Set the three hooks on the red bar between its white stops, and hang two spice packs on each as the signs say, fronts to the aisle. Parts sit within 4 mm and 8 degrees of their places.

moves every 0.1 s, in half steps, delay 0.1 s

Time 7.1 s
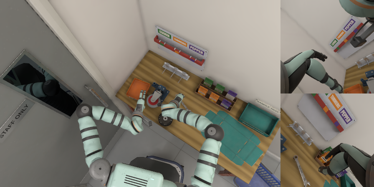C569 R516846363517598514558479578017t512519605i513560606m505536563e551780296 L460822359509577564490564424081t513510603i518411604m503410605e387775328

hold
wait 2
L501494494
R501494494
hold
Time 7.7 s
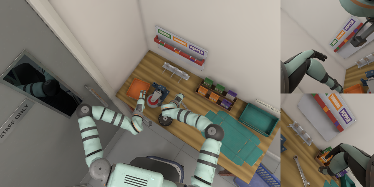C569 R516846363517598514558479579017t512519605i513560606m505536563e551780296 L460822359509577564490564424081t513510603i518411604m503410605e387775328

hold
hold
Le490530499
L502496496e476576496
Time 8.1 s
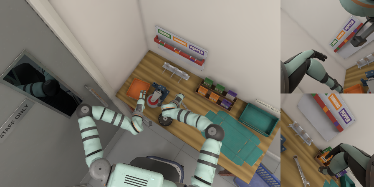C569 R516845363517598514558479579017t512519605i513560606m505536563e551780296 L460822359509577564490564424081t513510603i518411604m503410605e387775328

Le470604490
Le475616483
Re494494501 Le482620476
Le493620467
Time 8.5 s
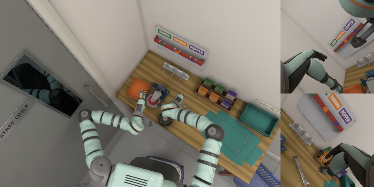C569 R516846363517598514558479579017t512519605i513560606m505536563e551780296 L461822359509577563490564424081t513510603i518411604m503410605e381795326

Le503620460
Le515620453
L501498497e527616445
Le537610439
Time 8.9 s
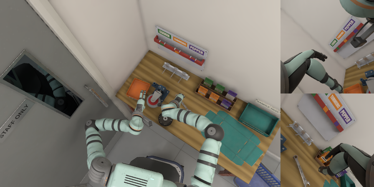C569 R516846363517598514558479579017t512519605i513560606m505536563e551779296 L461822359509577563490563423081t513510603i518411604m503410605e382821318

Le550604433
Le561594428
L501496497e572584422
L501496497504498500500e581572418
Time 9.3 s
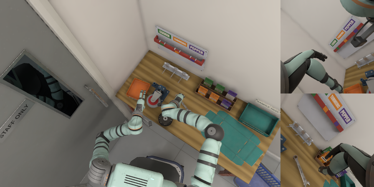C569 R516845363517598514558479579017t512519605i513560606m505536563e551779296 L460822359509577563490563423081t513510603i518411604m503410605e393844303

Le588558419
L501498497e567534441
Le527512476
hold
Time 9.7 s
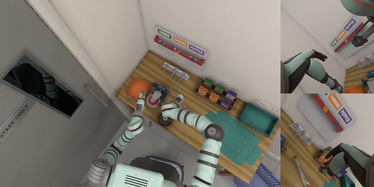C569 R516845362517598514558479579017t512519605i513560606m505536563e551779296 L461822359509576564490565424081t513510603i518411604m503410605e409856287

L499498498500500500500
R499496498
L501496497 B501501500
B507504501
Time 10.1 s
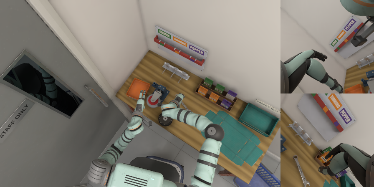C569 R516845363517598514558479579017t512519605i513560606m505536563e551779296 L460822359509576564490565424081t513510603i518411604m503410605e410857286

B518510501
B529517502
B538522503
B546526504
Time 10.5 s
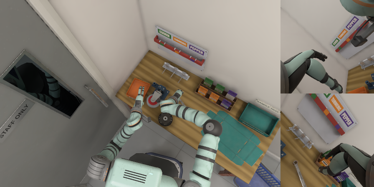C569 R513845372517598515558478579017t512519605i513560606m505536563e548779305 L458821368508576565491565425081t513510603i518411604m503410605e408857295

B551530504
B553531505
B553531505
B551530504
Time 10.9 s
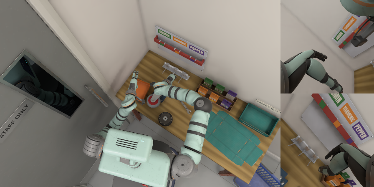C569 R505846397517598514557479580017t512519605i513560606m505536563e541779330 L450822392507577564492564424081t513510603i518411604m503410605e401857318

B546527503
B539522503
B530517503
B520512502
